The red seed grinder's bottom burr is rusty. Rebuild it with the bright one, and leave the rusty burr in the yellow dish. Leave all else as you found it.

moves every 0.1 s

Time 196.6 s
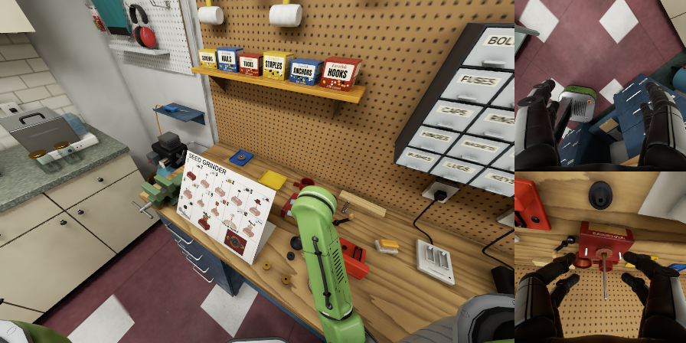C542 R544624341519583553406500534068t519458646i518541646m482541646r482458646e548622251 L332636257500600500480500598126t518574647i518426647m482426647r482574647e404598246 E498542

R520475532500482500500
R519489530501482500500
R516502527501482501500
R512515522501482501500
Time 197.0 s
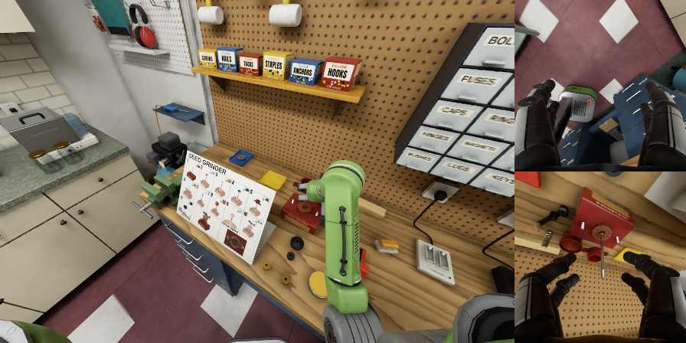C542 R550618353505583555400500508068t519458646i518541646m482541646r482458646e549619262 L332636257500600500480500598126t518574647i518426647m482426647r482574647e404598246 E498542

R508523517501481500500
R505529513501481500500
R502531510500481500500
R500533509500481500500
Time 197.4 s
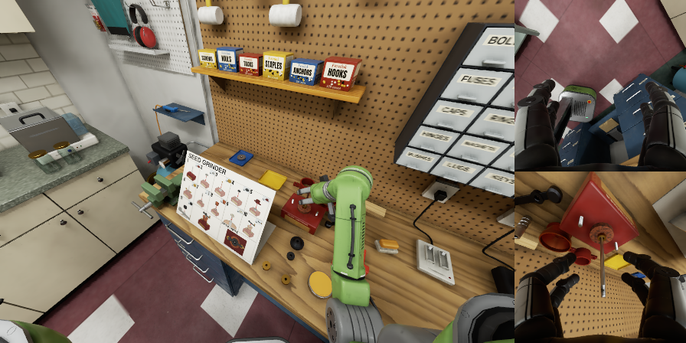C542 R552628359491583555401500484068t519458646i518541646m482541646r482458646e552624265 L332636257500600500480500598126t518574647i518426647m482426647r482574647e404598246 E498542

R499534508501482500500
R499529508501487500500
R498521507500492500500
R499511504
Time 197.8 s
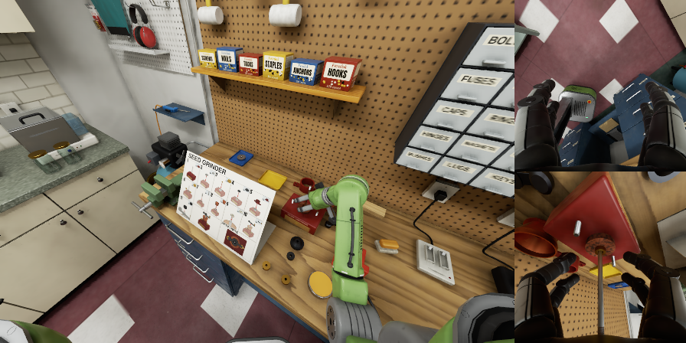C542 R550641364479583551408500461068t519458646i518541646m482541646r482458646e553628266 L332636257500600500480500598126t518574647i518426647m482426647r482574647e404597246 E498542

R500505501
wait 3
R501500499
hold
hold
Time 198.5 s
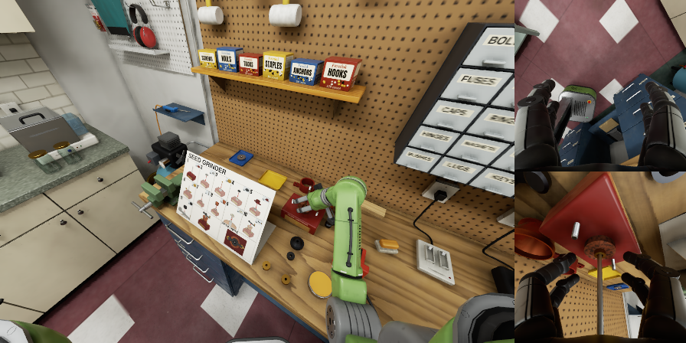C542 R550643364479583551408500461068t519458646i518541646m482541646r482458646e553628266 L332636257500600500480500598126t518574647i518426647m482426647r482574647e404598246 E498542

hold
R499506503501499501500
R497513507
R497515508
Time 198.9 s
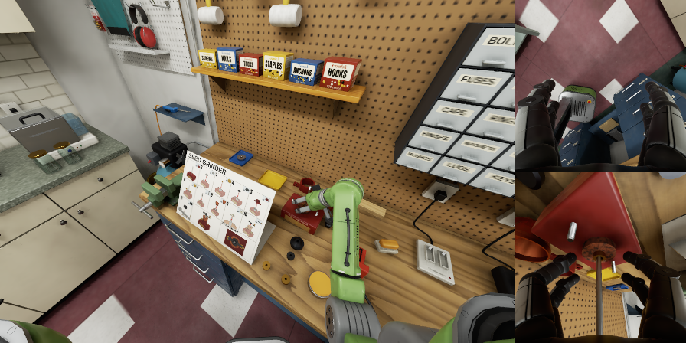C542 R549646367477583551408500460068t519458646i518541646m482541646r482458646e553629266 L332636257500600500480500598126t518574647i518426647m482426647r482574647e404598246 E498542

R498512507
R499507503
R500502500
hold
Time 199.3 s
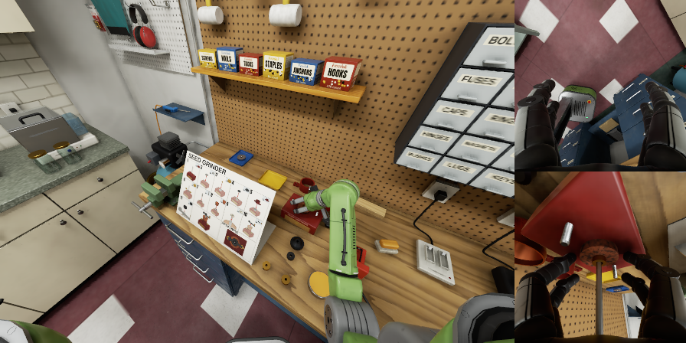C542 R548649368478583552408500460068t519458646i518541646m482541646r482458646e553630267 L332636257500600500480500598126t518574647i518426647m482426647r482574647e404597246 E498542

Rt500503500i500497500m500497500r500503500
Rt500509500i500491500m500492500r500508500
Rt500512500i500488500m500488500r500512500
Rt500512500i500488500m500488500r500512500
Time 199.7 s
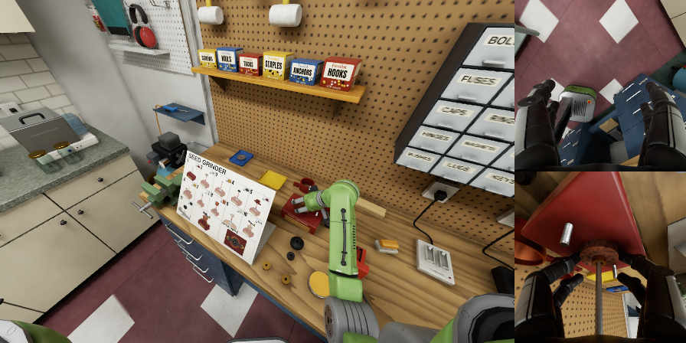C542 R548649368478583552408500460051t519466646i518533646m482533646r482467646e553630267 L332636257500600500480500598126t518574647i518426647m482426647r482574647e404598246 E498542

Rt499500500i500499500m500499500r500501500
Rt500506498i500492498m500494498r500506498
Rt500513497i500482496m500485496r500515496
Rt500518495i500476493m500479493r500521493
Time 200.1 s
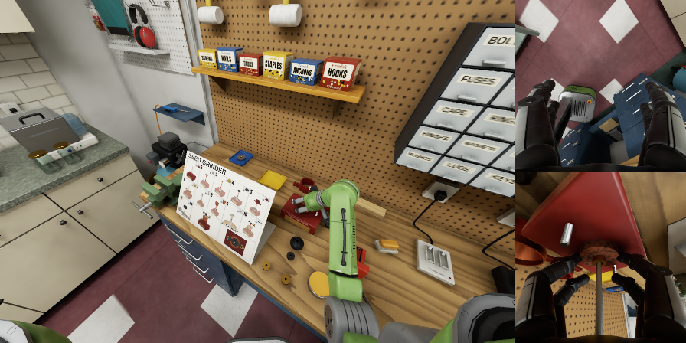C542 R548649368478583552408500460048t519467646i518531646m482521644r482478644e553630267 L332636257500600500480500598126t518574647i518426647m482426647r482574647e404598246 E498542

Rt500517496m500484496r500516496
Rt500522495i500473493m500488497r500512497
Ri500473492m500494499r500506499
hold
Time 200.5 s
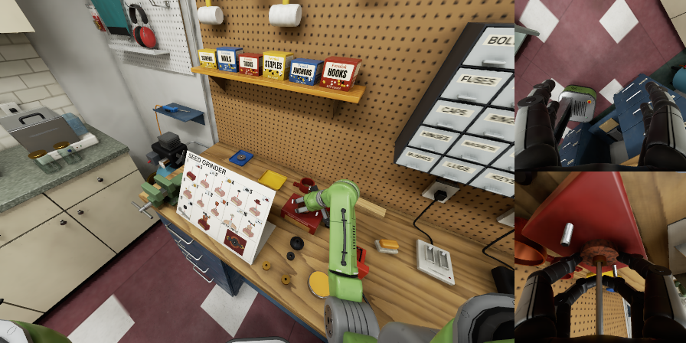C542 R548649368478583552408500460047t519468647i518531646m482507640r482492640e553630267 L332636257500600500480500598126t518574647i518426647m482426647r482574647e404597246 E498542

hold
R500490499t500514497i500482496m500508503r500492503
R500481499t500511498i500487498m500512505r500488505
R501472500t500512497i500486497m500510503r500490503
